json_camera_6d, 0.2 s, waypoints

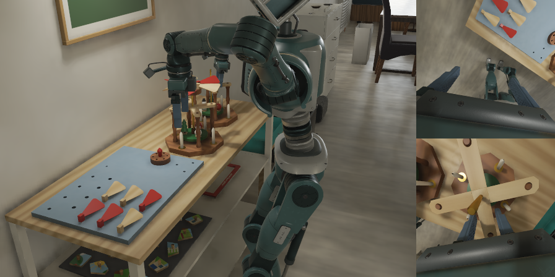R 56 -283 2163, -9 91 40, -21 -41 88, 41. L -76 -67 1219, 3 90 42, 11 -42 90, 110. Base. Camera 1613, -3 -91 -42
{"right": {"position": [0.056, -0.283, 2.163], "rotation": [-0.973, 0.009, -0.231, -0.214, -0.414, 0.885], "gripper": 0.041}, "left": {"position": [-0.076, -0.067, 1.219], "rotation": [-0.993, -0.025, 0.112, 0.112, -0.425, 0.898], "gripper": 0.110}, "base": [0.000, 0.000, 0.000]}

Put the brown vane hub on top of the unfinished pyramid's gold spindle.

{"right": {"position": [0.056, -0.314, 2.147], "rotation": [-0.973, 0.007, -0.231, -0.213, -0.415, 0.885], "gripper": 0.041}, "left": {"position": [-0.076, -0.067, 1.218], "rotation": [-0.993, -0.025, 0.112, 0.112, -0.425, 0.898], "gripper": 0.110}, "base": [0.000, 0.000, 0.000]}
